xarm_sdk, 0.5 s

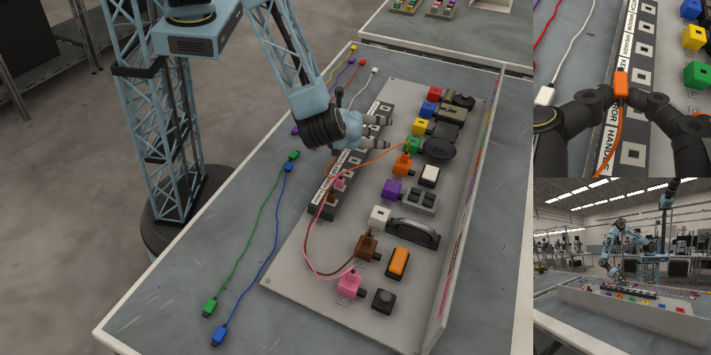R 591 -292 106, 27 77 -58, 96 -19 20, 7, tips 0 -18 176, 30 96 176, 0 12 176, -30 96 176. Base. Camera 528 -1200 773, -13 71 -69, 98 18 0
arm.set_servo_cartesian([590.9, -292.1, 105.8, 161.0, -52.2, 94.0])
arm.set_gripper_position(40)
arm.move_thumb(0.0, -18.5, 175.5)
arm.move_index(30.3, 96.1, 175.6)
arm.move_middle(0.0, 12.0, 175.8)
arm.move_ring(-30.3, 96.1, 175.6)
base.move(0.0, 0.0, 0.0)

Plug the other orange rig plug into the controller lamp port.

arm.set_servo_cartesian([590.9, -316.9, 129.3, 168.8, -18.5, 87.3])
arm.set_gripper_position(0)
arm.move_thumb(0.0, 18.6, 153.5)
arm.move_index(30.3, 94.4, 176.7)
arm.move_middle(0.0, -38.2, 138.8)
arm.move_ring(-30.3, 94.5, 176.7)
